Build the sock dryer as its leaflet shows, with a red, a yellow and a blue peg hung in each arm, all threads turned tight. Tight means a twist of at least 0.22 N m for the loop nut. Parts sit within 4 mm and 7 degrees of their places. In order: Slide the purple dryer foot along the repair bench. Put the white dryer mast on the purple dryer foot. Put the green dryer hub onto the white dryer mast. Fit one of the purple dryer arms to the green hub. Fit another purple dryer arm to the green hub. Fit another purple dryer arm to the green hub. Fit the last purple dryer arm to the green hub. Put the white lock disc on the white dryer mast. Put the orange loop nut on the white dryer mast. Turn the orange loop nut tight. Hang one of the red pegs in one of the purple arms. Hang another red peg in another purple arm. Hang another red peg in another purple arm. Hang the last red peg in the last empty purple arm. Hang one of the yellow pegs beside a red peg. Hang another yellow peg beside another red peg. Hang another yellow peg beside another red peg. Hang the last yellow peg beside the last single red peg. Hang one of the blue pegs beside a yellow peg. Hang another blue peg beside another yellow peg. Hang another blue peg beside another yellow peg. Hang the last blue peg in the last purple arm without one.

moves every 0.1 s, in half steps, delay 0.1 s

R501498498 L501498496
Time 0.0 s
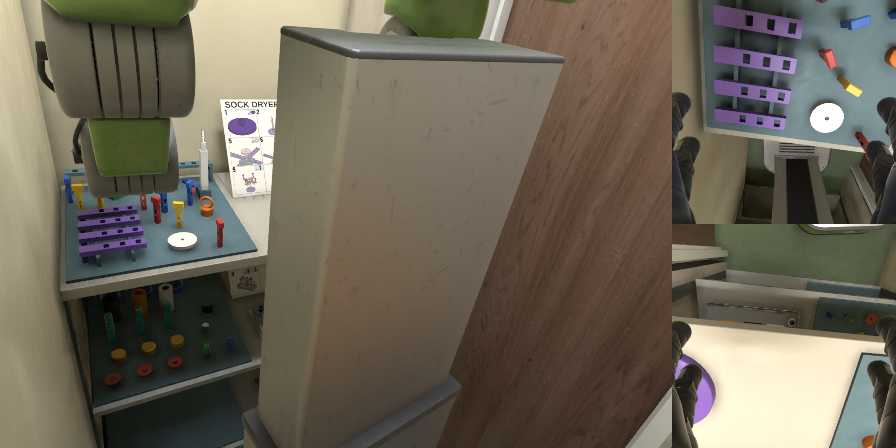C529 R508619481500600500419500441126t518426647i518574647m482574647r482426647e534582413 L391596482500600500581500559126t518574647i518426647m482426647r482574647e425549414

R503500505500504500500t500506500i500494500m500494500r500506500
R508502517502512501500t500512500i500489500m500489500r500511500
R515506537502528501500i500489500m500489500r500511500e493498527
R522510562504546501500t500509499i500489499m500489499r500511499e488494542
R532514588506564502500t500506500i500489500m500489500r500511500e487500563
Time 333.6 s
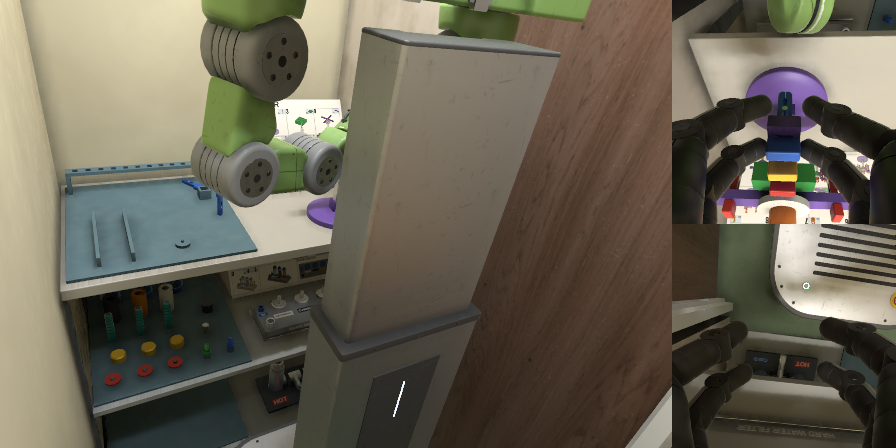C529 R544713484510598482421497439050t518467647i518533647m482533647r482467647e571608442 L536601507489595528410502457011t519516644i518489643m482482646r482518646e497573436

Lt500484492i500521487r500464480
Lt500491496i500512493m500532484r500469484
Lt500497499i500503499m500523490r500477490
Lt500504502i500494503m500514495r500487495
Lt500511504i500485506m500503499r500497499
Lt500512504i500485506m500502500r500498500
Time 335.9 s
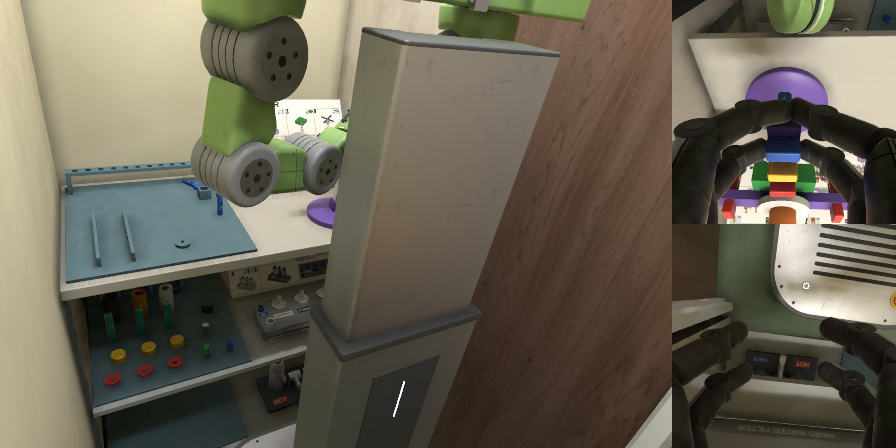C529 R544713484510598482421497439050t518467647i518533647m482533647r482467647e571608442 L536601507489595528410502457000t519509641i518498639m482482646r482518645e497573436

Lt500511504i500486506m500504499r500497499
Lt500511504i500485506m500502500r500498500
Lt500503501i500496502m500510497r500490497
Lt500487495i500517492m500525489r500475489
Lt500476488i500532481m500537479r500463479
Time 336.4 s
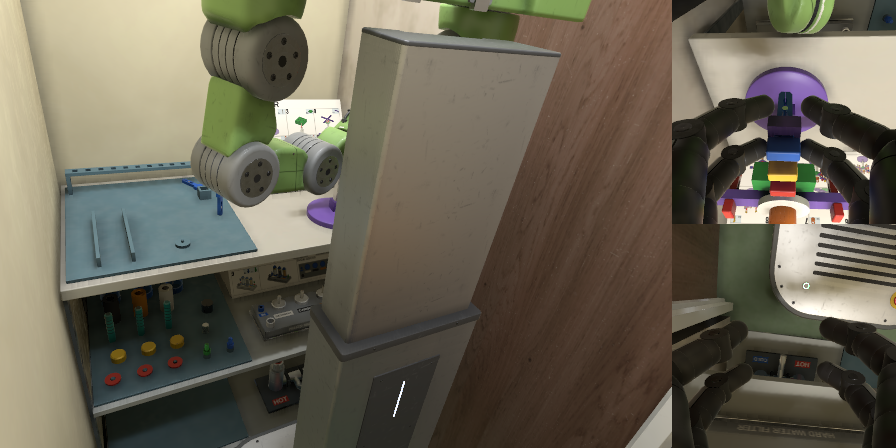C529 R544713484510598482421497439050t518467647i518533647m482533647r482467647e571608442 L536601507489595528410502457010t519515644i518490643m482482646r482519646e497573436

Li500527483
Lt500488493i500517489
Lt500495497i500508496m500527487r500473487
Lt500501501i500499501m500518493r500482493
Lt500508503i500489505m500508497r500492498
Lt500512504i500483506m500502500r500498500
Lt500510503i500486505
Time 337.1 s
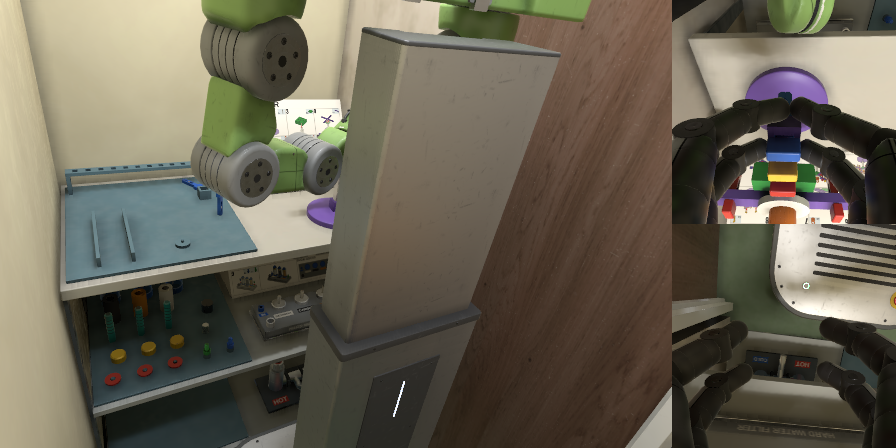C529 R544713484510598482421497439050t518467647i518533647m482533647r482467647e571608442 L536601507489595528410502457009t519515644i518490643m482481646r482519646e497573436

Lt500494498i500507497m500518493r500482493
Lt500480491i500526486m500532484r500468484
Lt500476488i500532481m500537479r500463479
Lt500485492i500521487r500464480
Lt500492497i500511495m500530485r500470485
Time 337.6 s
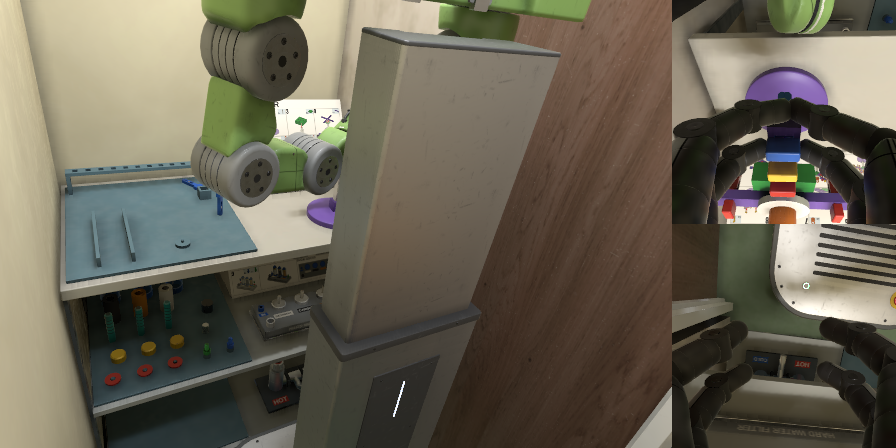C529 R544713484510598482421497439050t518467647i518533647m482533647r482467647e571608442 L536601507489595528410502457000t519509641i518498639m482482646r482518646e497573436

Lt500499500i500502500m500521491r500479491
Lt500506502i500493504m500512496r500489496
Lt500512504i500484506m500502500r500499500
hold
Lt500499500i500500499m500513495r500487495
Lt500484493i500521489m500528486r500472487
Lt500476488i500532481m500537479r500463479
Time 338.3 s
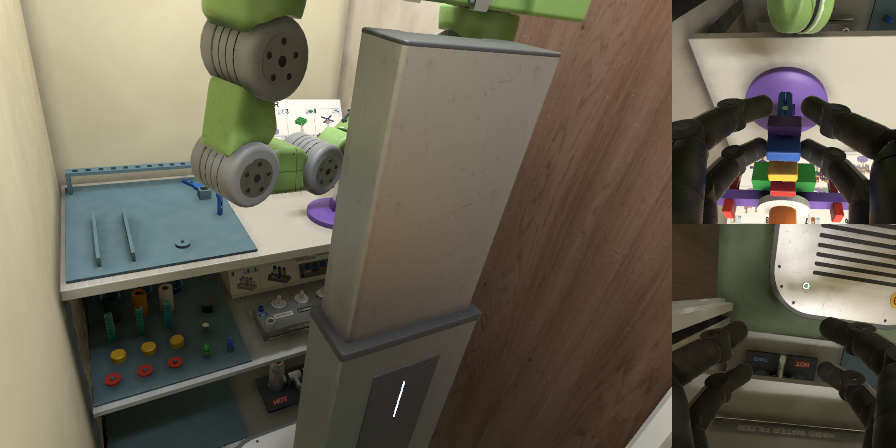C529 R544713484510598482421497439050t518467647i518533647m482533647r482467647e571608442 L536601507489595528410502457006t519513643i518491642m482482646r482519646e497573436

Lt500482491i500525486r500464480
Lt500489495i500515492m500534482r500466482
Lt500496498i500506498m500525488r500474488
Lt500502501i500497502m500516494r500484494
Lt500509503i500488505m500506498r500494498
Lt500512504i500484506m500502500r500498500
Lt500507502i500490504m500505498r500495498
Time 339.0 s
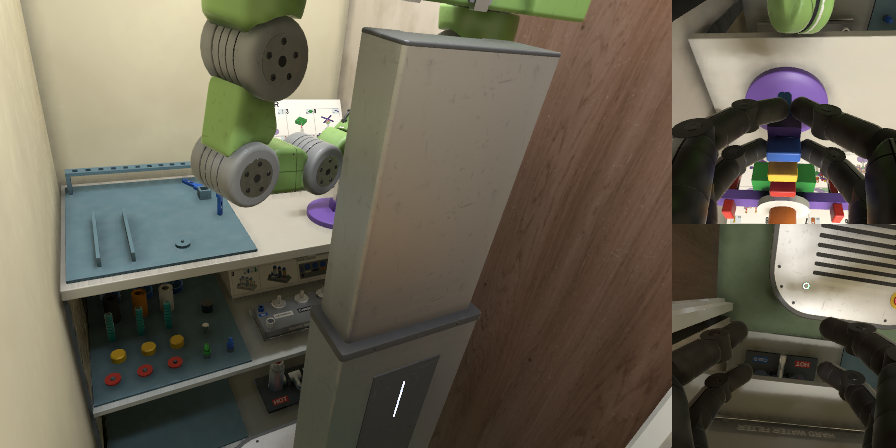C529 R544713484510598482421497439050t518467647i518533647m482533647r482467647e571608442 L536601507489595528410502457011t519516644i518490643m482481646r482519646e497573436

Lt500492497i500511495m500521492r500479492
Lt500478490i500529484m500534482r500466482
Lt500478489i500530482m500536480r500464480
Lt500486493i500518489
Lt500492496i500510494m500530485r500470485
Lt500499499i500501499m500521491r500479491
Lt500506502i500492504m500511496r500489496
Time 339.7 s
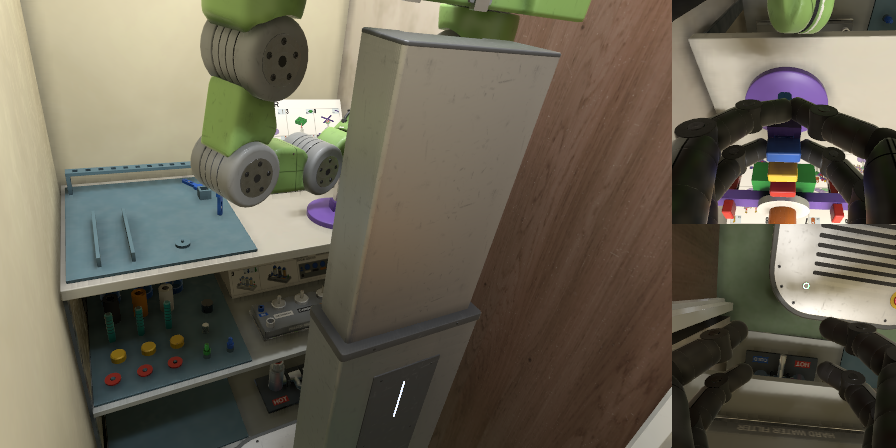C529 R544713484510598482421497439050t518467647i518533647m482533647r482467647e571608442 L536601507489595528410502457000t519509641i518498639m482482645r482518645e497573436

Lt500512504i500484507m500502500r500498500
Lm500502500r500498500
Lt500499500i500501500m500513496r500487496
Lt500484493i500521489m500528487r500472487
Lt500476488i500532480m500537479r500463479
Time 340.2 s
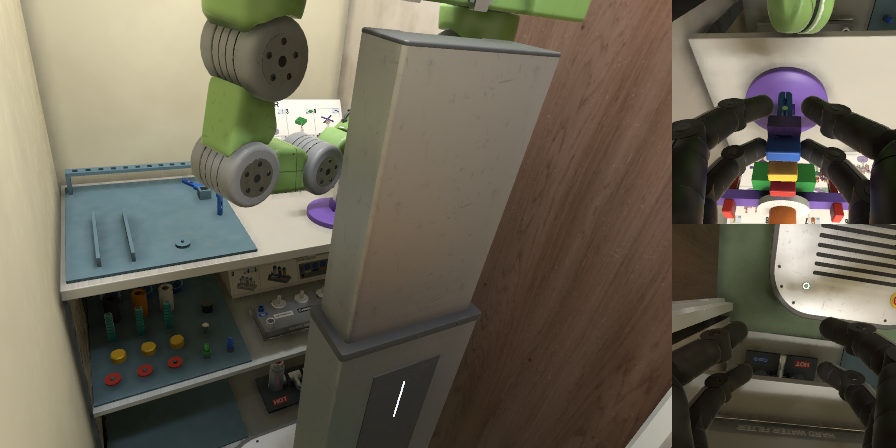C529 R544713484510598482421497439050t518467647i518533647m482533647r482467647e571608442 L536601507489595528410502457006t519513643i518492642m482482646r482518646e497573436

Lt500482491i500525485
Lt500492497i500511494m500530485r500470485
Lt500499500i500502500m500521491r500479491
Lt500506502i500493504m500512496r500489496
Lt500512504i500484506m500502499r500499500
Lr500498500
Lt500499500i500500499m500513495r500487495
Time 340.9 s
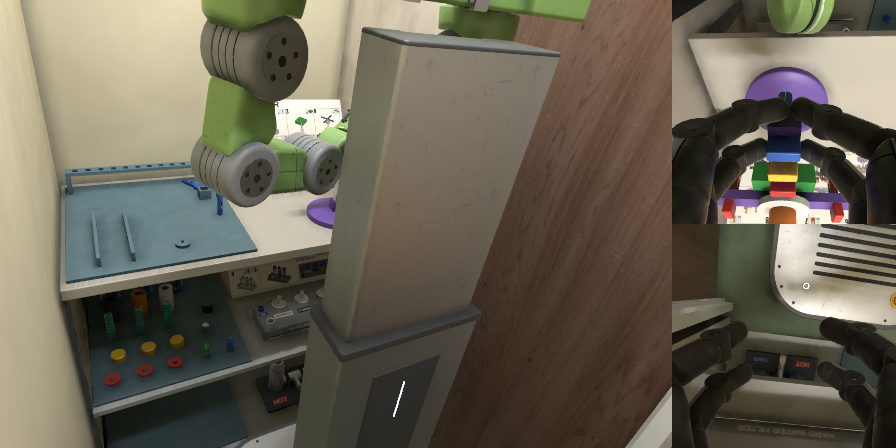C529 R544713484510598482421497439050t518467647i518533647m482533647r482467647e571608442 L536601507489595528410502457011t519516644i518489643m482481646r482519646e497573436

Lt500484493i500521489m500528487r500472487
Lt500476488i500532481m500537479r500463479
Lt500482491i500525486m500536480r500464480
Lt500490495i500514493m500533483r500467483
Lt500495498i500506497m500526488r500473488
Lt500509503i500489505m500508497r500491497
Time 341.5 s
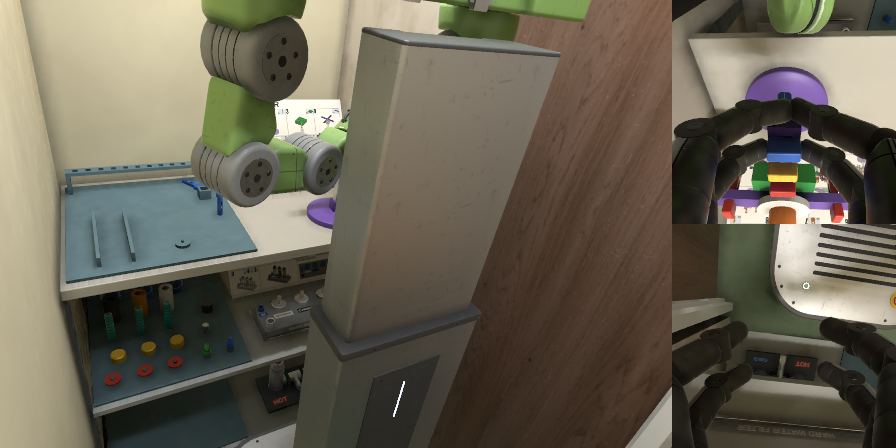C529 R544713484510598482421497439050t518467647i518533647m482533647r482467647e571608442 L536601507489595528410502457000t519509641i518498639m482483645r482518645e497573436

Lt500521505i500473508m500492501r500507501
Lt500522505i500471508m500488501r500511501
Lt500515503m500488501r500512501
Lt500505501i500490501m500492501r500508501
Li500497500m500497500r500503500
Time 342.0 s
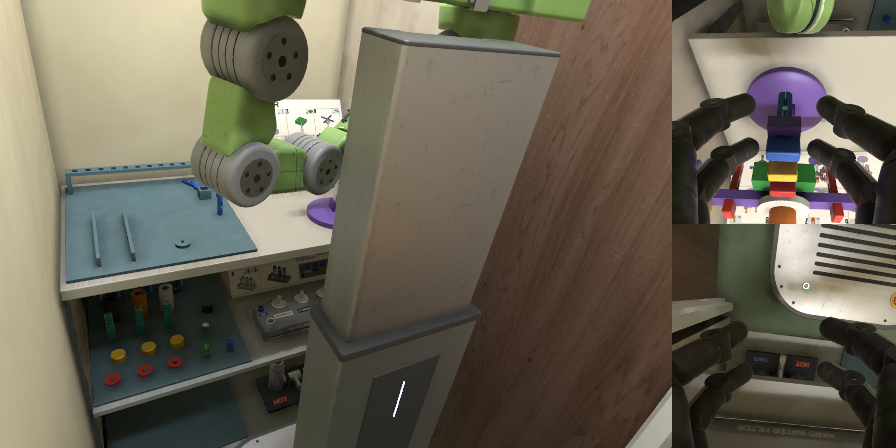C529 R544713484510598482421497439050t518467647i518533647m482533647r482467647e571608442 L536601507489595528410502457045t519531647i518470647m482471646r482529647e497573436

Lm500501500
L498492498t500499500i500501500m500501500r500499500
L498484498
L490468499500496500500
L478454499500494500500t500499500
L455452502500488500500t500499500i500501500
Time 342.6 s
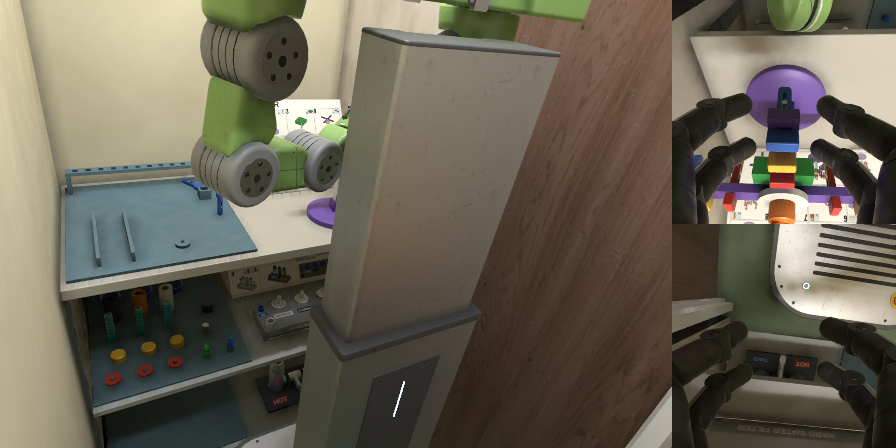C529 R544713484510598482421497439050t518467647i518533647m482533647r482467647e571608442 L535597507489595528410502456044t519530647i518470647m482471647r482529647e497570436

L433462505500484500500
L406480510498478502500
L388500512498472502500
L377514512498468500500
L373520512500468502500
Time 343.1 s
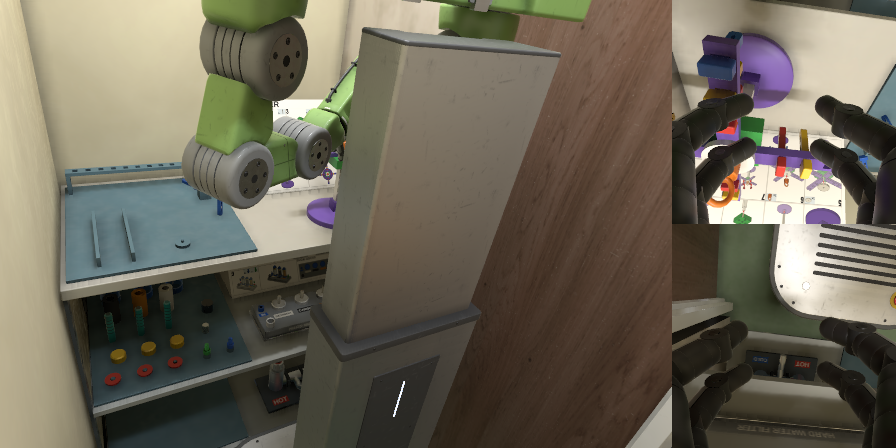C529 R544713484510598482421497439050t518467647i518533647m482533647r482467647e571608442 L513591509484596524420502440043t519529647i518471647m482471647r482529647e488568435

L373522512500468502500
L373524512500468502500
L373524514498466502500
L373524514498468502500
L373528514500468502500
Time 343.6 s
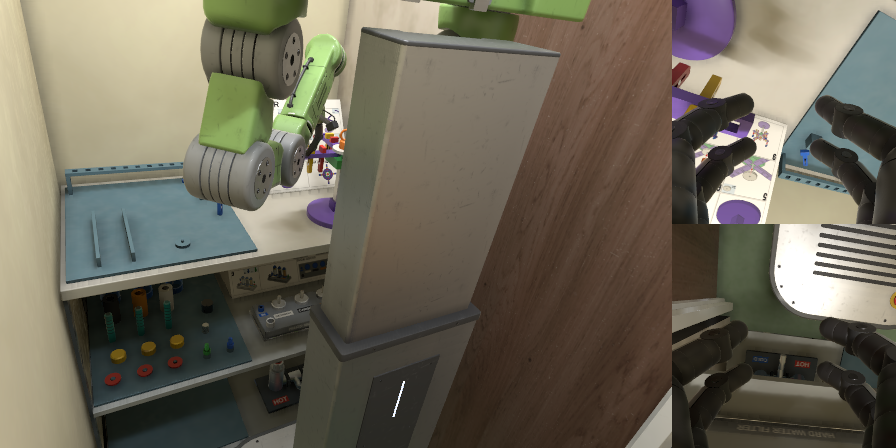C529 R544713484510598482421497439050t518467647i518533647m482533647r482467647e571608442 L479597513478596517441501419043t519529647i518471647m482471647r482529647e479572435

L373532512500468502500
L373546512500468502500
L377560512500468502500
L390574512500472500500e468532516
Re500500500 L406584510500476500500e472534513
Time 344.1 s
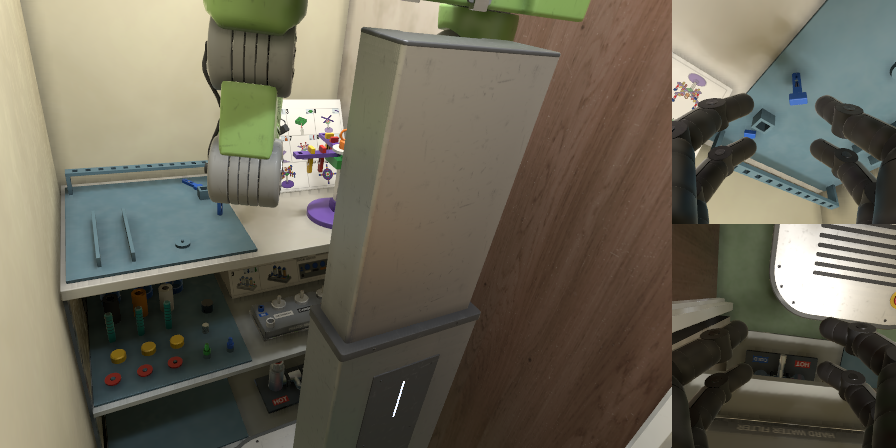C529 R544713484510598482421497439050t518467647i518533647m482533647r482467647e571608442 L447610517474596509466500406043t519529647i518471647m482471647r482529647e470580441

L431578505502482502500
L455566502502488502500
L478546501
L494528499
L500512500
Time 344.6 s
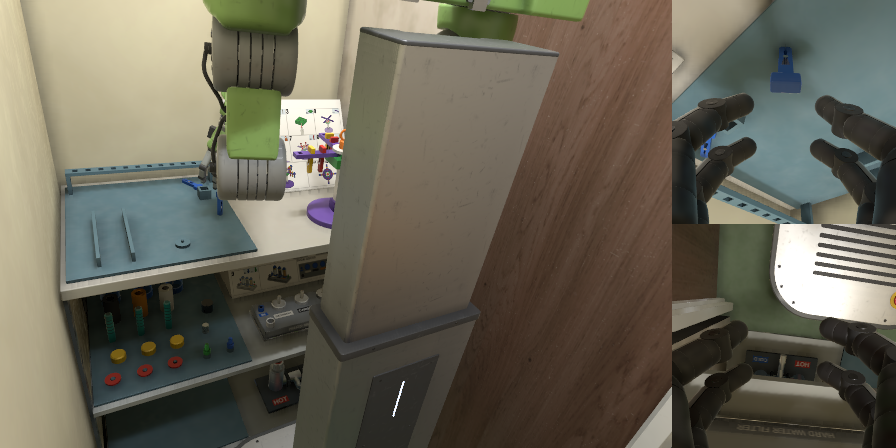C529 R544713484510598482421497439050t518467647i518533647m482533647r482467647e571608442 L433627518474596505478499403043t519529647i518471647m482471647r482529647e467586442

hold
hold
hold
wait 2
L502498496
hold
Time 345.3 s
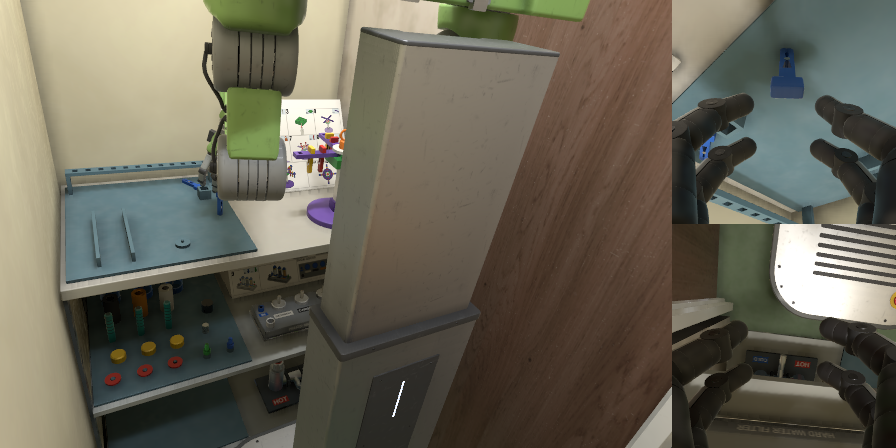C529 R544713484510598482421497439050t518467647i518533647m482533647r482467647e571608442 L433628519473596506477500403043t519529647i518471647m482471647r482529647e467587442

hold
hold
L498516498500502500500
L497530496500504500500
L499528496
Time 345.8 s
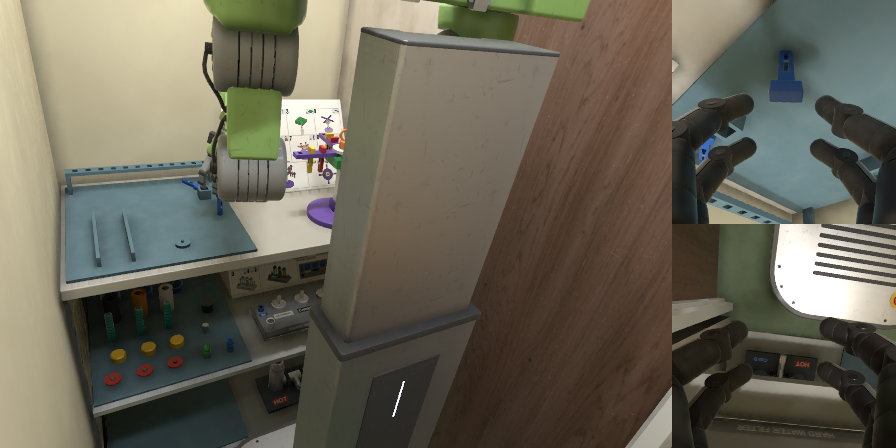C529 R544713484510598482421497439050t518467647i518533647m482533647r482467647e571608442 L433631518473596506476500403043t519529647i518471647m482471647r482529647e467588441

L500518498
hold
L500502498
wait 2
Lt500497500i500503500m500503500r500497500
Lt500492500i500509500m500508500r500492500
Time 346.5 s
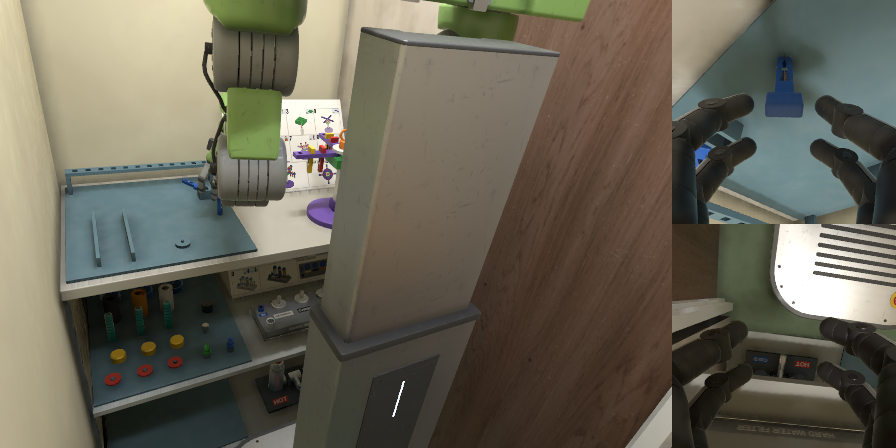C529 R544713484510598482421497439050t518467647i518533647m482533647r482467647e571608442 L433633518473596507476500403042t519529647i518471647m482471647r482529647e467589441

Lt500488500i500513500m500512500r500488500
Lt500488500i500513500m500512500r500488500
Lt500489500i500512500m500512500r500488500
Lt500494497i500511495m500509496r500491496
Lt500484492i500527486m500521489r500479489
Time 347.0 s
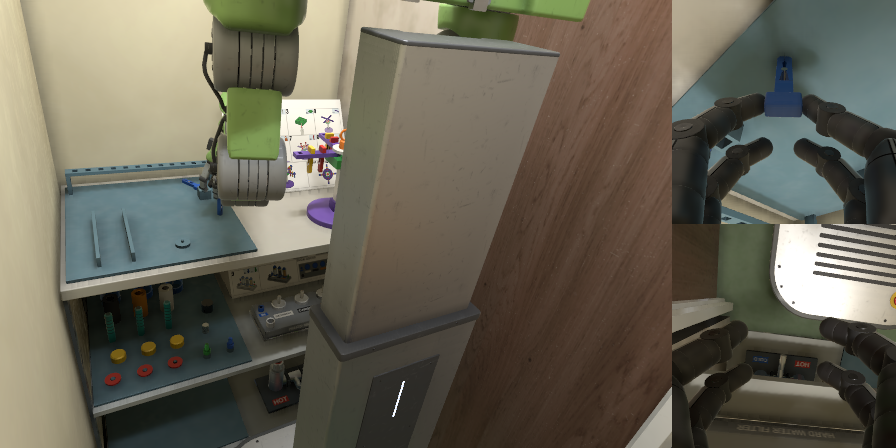C529 R544713484510598482421497439050t518467647i518533647m482533647r482467647e571608442 L433633518473596507476500403022t519518648i518480649m482487646r482513646e467589441

Lt500475485i500539475m500530480r500470480
L500498498t500473486i500537478m500525484r500475484
L502488498t500470485i500538478m500524486r500476486
L504476501500502500500
L515450510500506500500
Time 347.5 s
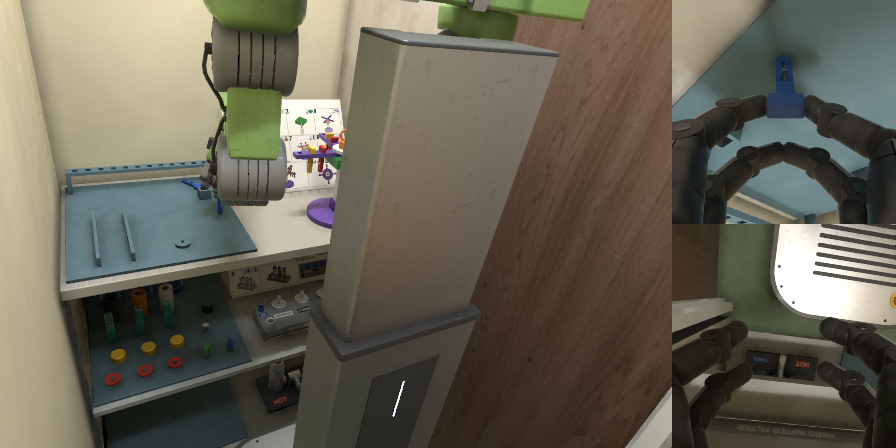C529 R544713484510598482421497439050t518467647i518533647m482533647r482467647e571608442 L433632518473596507476500403019t519518646i518483646m482495641r482505641e467589441

L529424524500512500500
L551398541502520500500
L567388555502526500500
L582394569500530500500
L591408576500534500500
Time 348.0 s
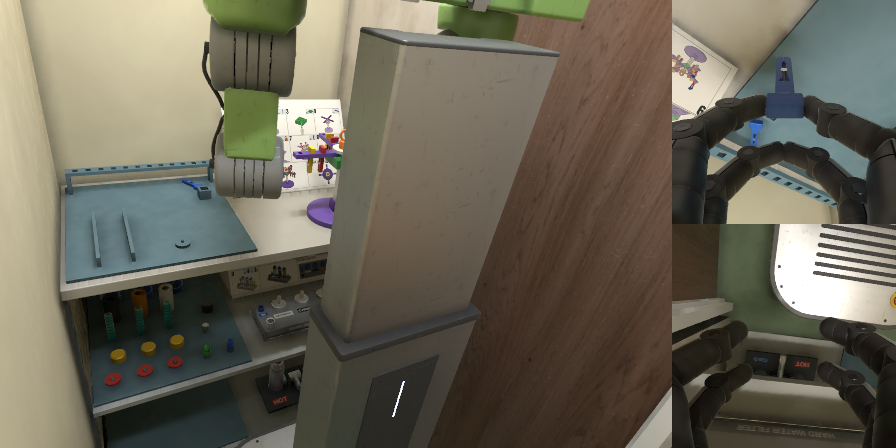C529 R544713484510598482421497439050t518467647i518533647m482533647r482467647e571608442 L447607530475596512457500410019t519518646i518483646m482495641r482505642e470576452

L595424579500538498500
L595438579500538498500
L595444579502538498500e534444563
L595446579504536499500e536442561
L595444579504536499500e538440563
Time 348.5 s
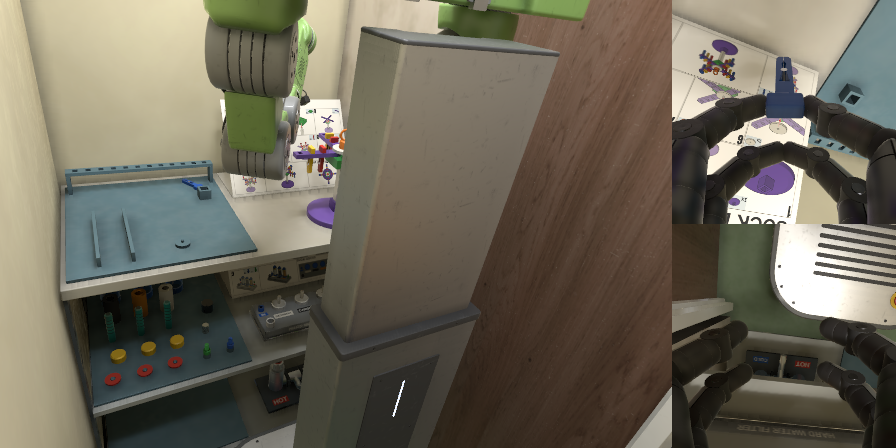C529 R544713484510598482421497439050t518467647i518533647m482533647r482467647e571607442 L472590552481596520430500429019t519518646i518483646m482495641r482505642e479560469

L593446577502538498500e538438563
L588448572502536498500e537434559
L578454567504532499500e532436550
L562470550504524499500e526450536
L544486536504518499500
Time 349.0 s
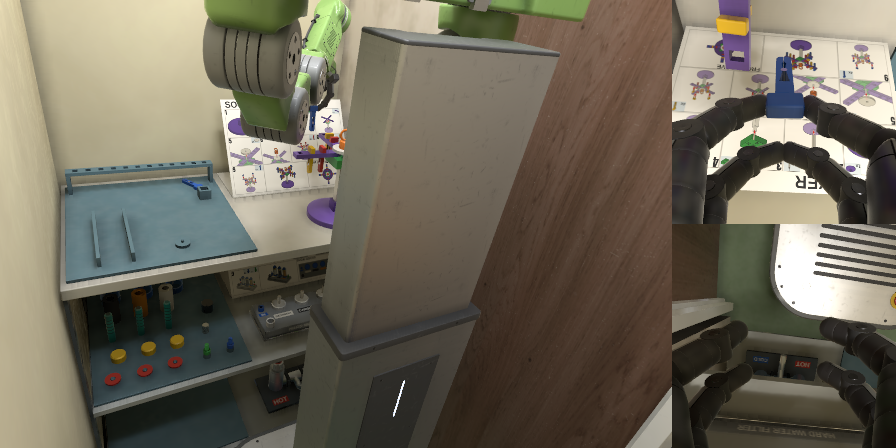C529 R544713484510598482421497439050t518467647i518533647m482533647r482467647e571608442 L495578570487596524412500452019t519518646i518483646m482495641r482505642e489543483

L522504519502510496500
L507514507
L498512500502502498500
hold
hold
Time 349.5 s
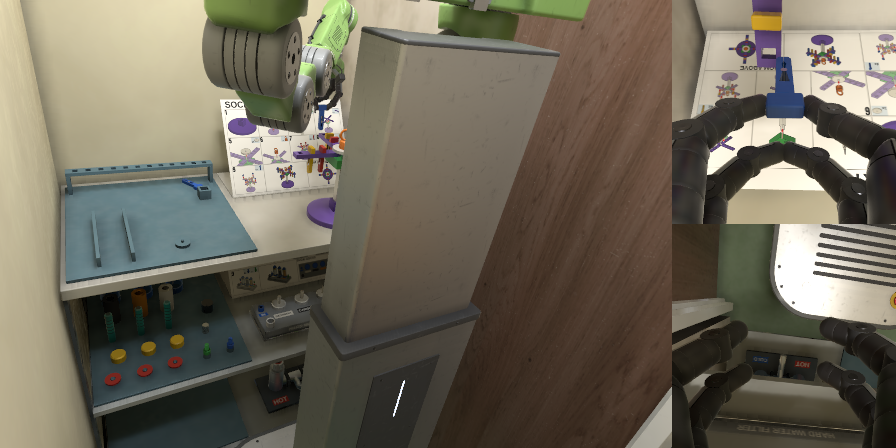C529 R544713484510598482421497439050t518467647i518533647m482533647r482467647e571607442 L498580574490596526410502456019t519518646i518483646m482495641r482505642e490542485

hold
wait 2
L497498494
hold
L499498496
hold
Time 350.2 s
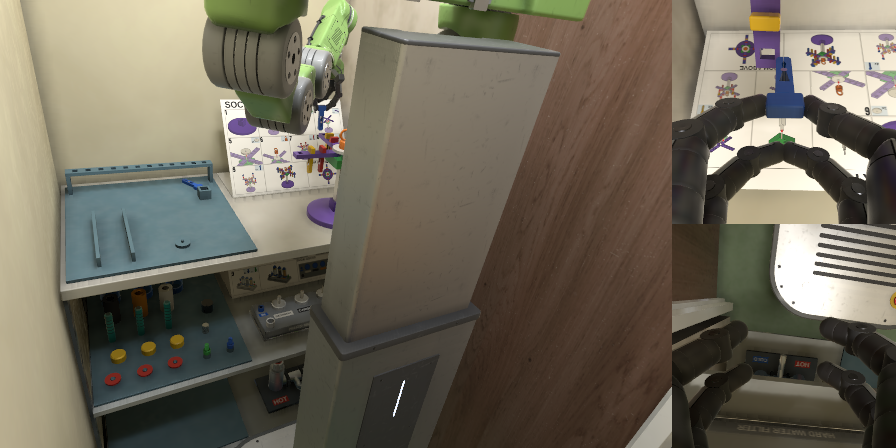C529 R544713484510598482421497439050t518467647i518533647m482533647r482467647e571607442 L497580573490596526410502456019t519518646i518483646m482495641r482505642e490542484

hold
L512504502500500502500
L523510507499500504500
L523512507499502504500
L516510504499502504500
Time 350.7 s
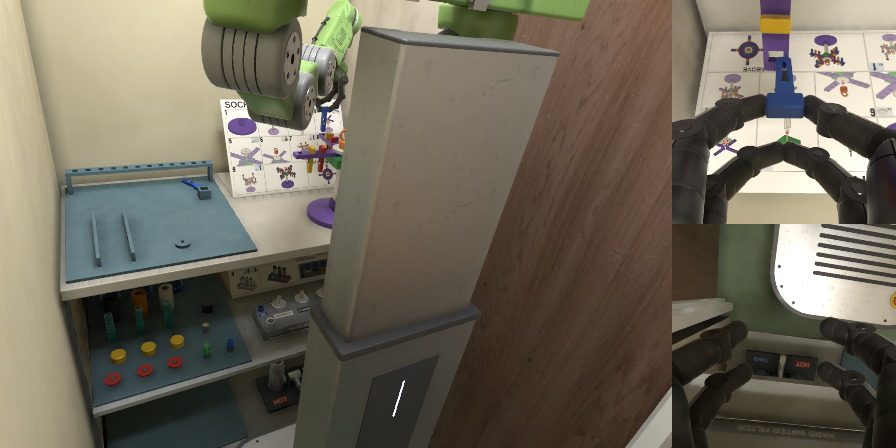C529 R544713484510598482421497439050t518467647i518533647m482533647r482467647e571607442 L501582575488596525410500457019t519518646i518483646m482495641r482505642e492541486

L508510499
L502512496
L499516496
L499516496
hold
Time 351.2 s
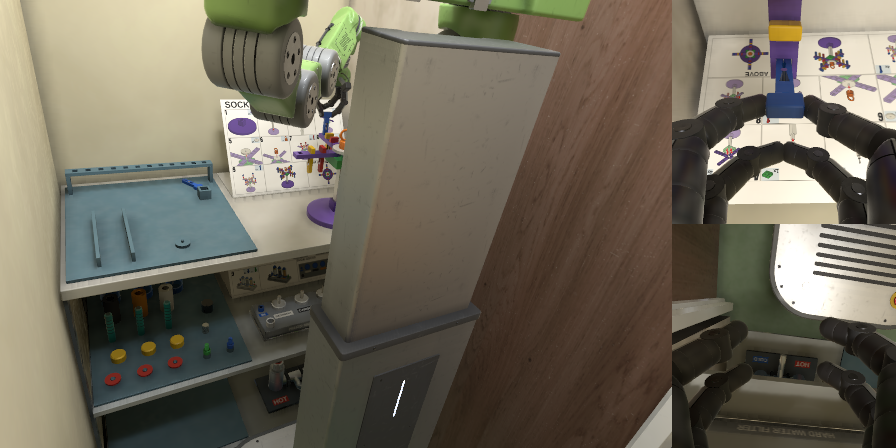C529 R544713484510598482421497439050t518467647i518533647m482533647r482467647e571607442 L502586575487596525410499457019t519518646i518483646m482495641r482505642e493542486

hold
hold
L498516498
L498534498
L499548496
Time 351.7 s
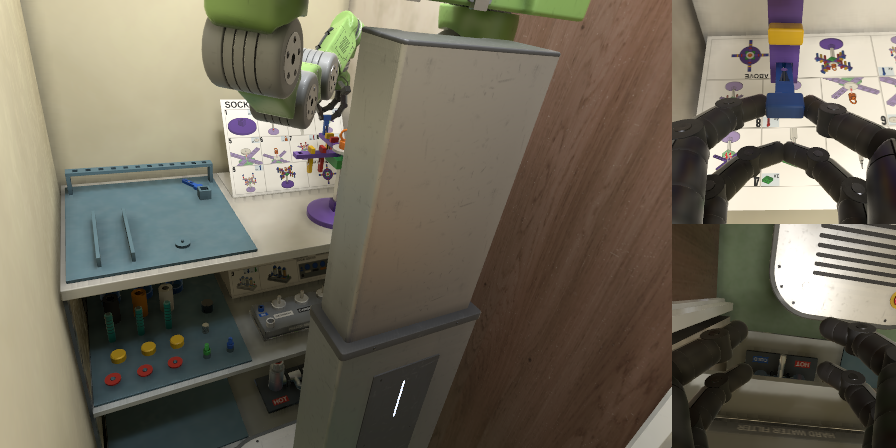C529 R544713484510598482421497439050t518467647i518533647m482533647r482467647e571607442 L502590575487596525410499457019t519518646i518483646m482495641r482505642e493544486

L501548496
L501538496
L499524496
L498510498
hold
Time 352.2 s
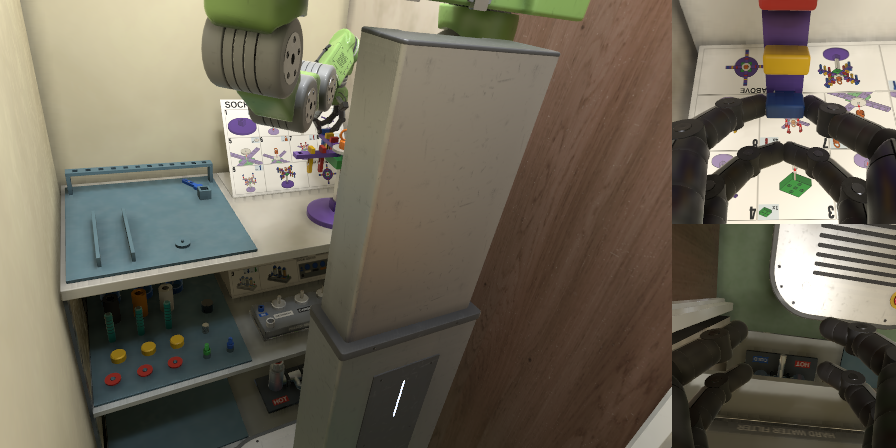C529 R544713484510598482421497439050t518467647i518533647m482533647r482467647e571607442 L502599575487596525410499457019t519518646i518483646m482495641r482505642e493549485

hold
hold
Lt500485494i500521492m500513494r500487494
Lt500499500i500501500m500501500r500499500
Lt500501500i500499500m500499500r500501500
Lt500502500i500499500m500499500r500501500
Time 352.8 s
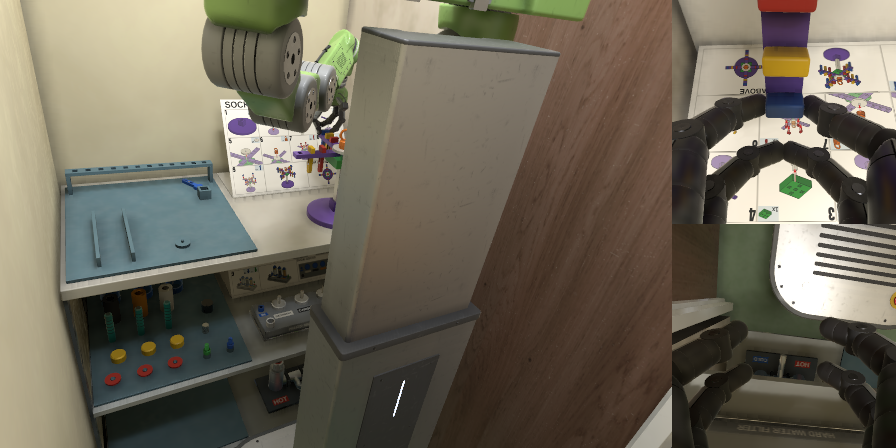C529 R544713484510598482421497439050t518467647i518533647m482533647r482467647e571607442 L502598575487596525410499457023t519519647i518480647m482493643r482506643e493549485

Lt500502499i500499499m500499499r500501499
Lt500502499i500499499m500498499r500502499
Lt500507500i500493500m500488502r500513502
Lm500485503r500515503
Lt500504501i500495501m500485504r500514504
Lr500509502
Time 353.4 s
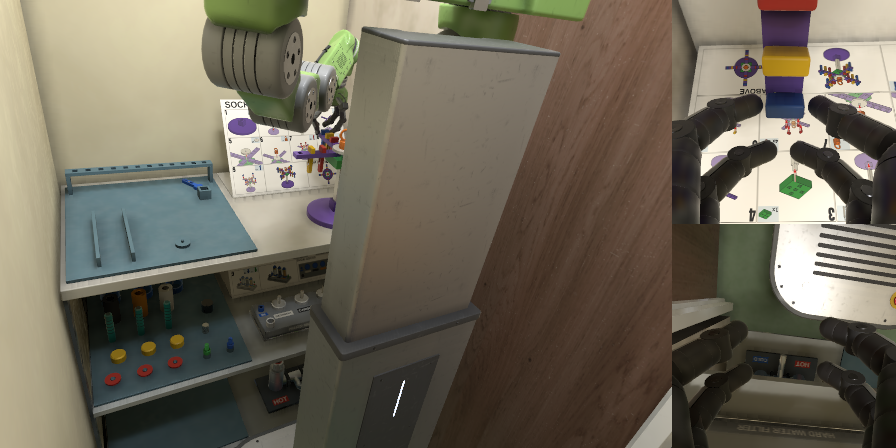C529 R544713484510598482421497439050t518467647i518533647m482533647r482467647e571607442 L502599575487596525410499457036t519527646i518475647m482482644r482518644e493549485

L501488496t500499500m500495502r500505502
L501472496m500497501r500503501
L499464496
L499470496r500501500
L499482496
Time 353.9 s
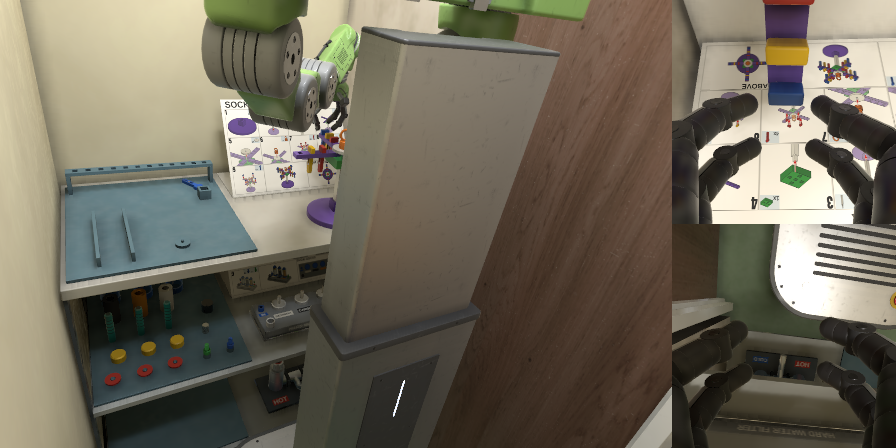C529 R544713484510598482421497439050t518467647i518533647m482533647r482467647e571607442 L502593575487596526410499457037t519526646i518473647m482475646r482525647e493547485

L499492496
hold
hold
Lt500512500i500509499m500509500r500510500
Lt500525501i500515496m500515496r500516502
Lt500520501i500515495m500515495r500516501
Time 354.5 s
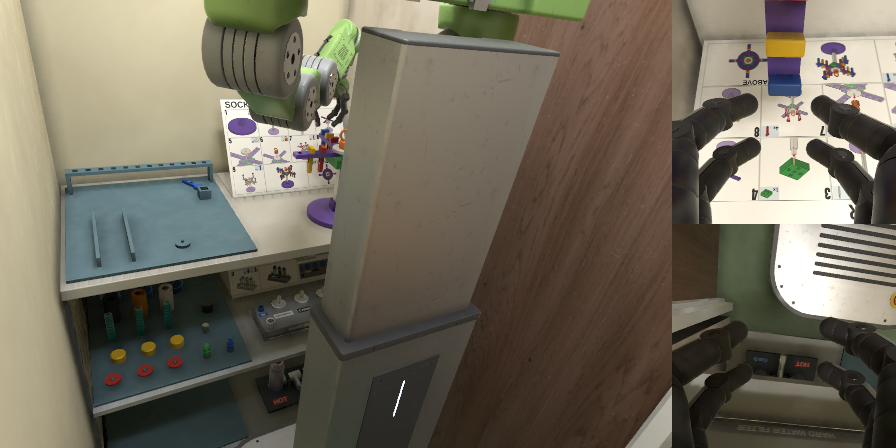C529 R544713484510598482421497439050t518467647i518533647m482533647r482467647e571607442 L502592575487596525410499457039t519531647i518477647m482478647r482529647e493546485

Lt500521499i500515494m500515494r500516500
Lt500518498i500514494m500514494r500516500
Lt500516498i500514493m500513493r500516499
Lt500511499i500513493m500513493r500516498
Lt500508499i500513492m500512492r500516497
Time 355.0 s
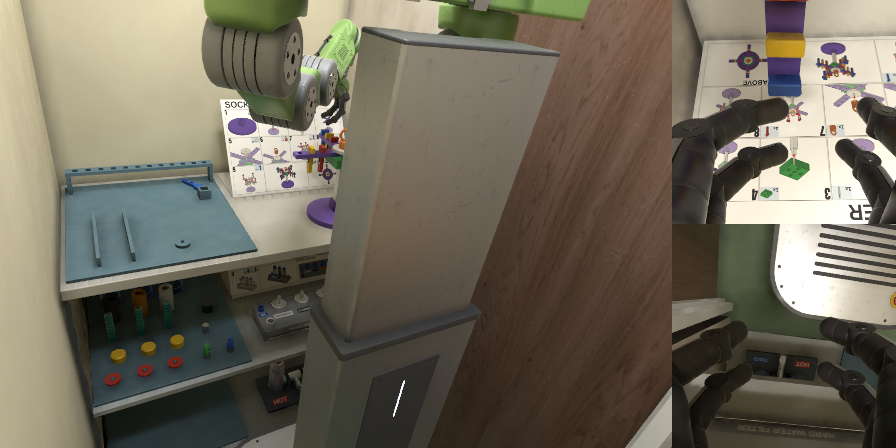C529 R544713484510598482421497439050t518467647i518533647m482533647r482467647e571607442 L502592575487596525410499457048t519563646i518499638m482500637r482554648e493546485

Lt500507499i500512491m500512491r500515496
Lt500507499i500511491m500511491r500512497
Lt500507499i500511490m500511490r500509498
Lt500507499i500510490m500510490r500506499
Lt500507498i500507491m500507491r500505499
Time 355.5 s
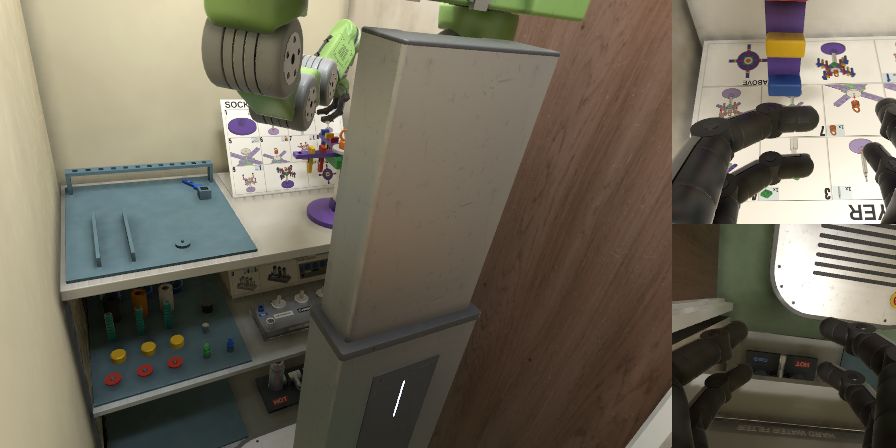C529 R544713484510598482421497439050t518467647i518533647m482533647r482467647e571607442 L502592575487596525410499457042t519574644i518516625m482516625r482573644e493546485

L489498493500506500500t500507497i500504493m500504493r500505499
L476500485498514498500t500512494i500502494m500502494r500505499
L451502474496526498500t500512494i500501495m500501495r500505499
L428502462494538497500i500501495m500501495r500505499
L403504451492550499500i500501495m500501495r500505499
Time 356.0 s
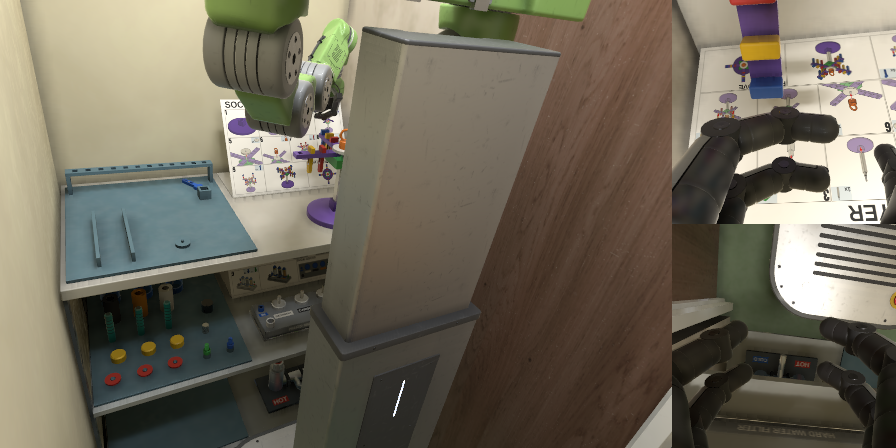C529 R544713484510598482421496439050t518467647i518533647m482533647r482467647e571607442 L498592573490596525406499466050t519588639i518522615m482522615r482580642e489550483

Re500502502 L388504443490560499500i500501495m500501495r500506498e430518465
L381506440488566498500i500501495m500500495r500506497e428506466
Re498498504 L379506438488568500500i500500495m500500495r500507496e429494471
L379506440488568502500i500500495m500500495
L381510438487568504500i500500495m500500495r500504498
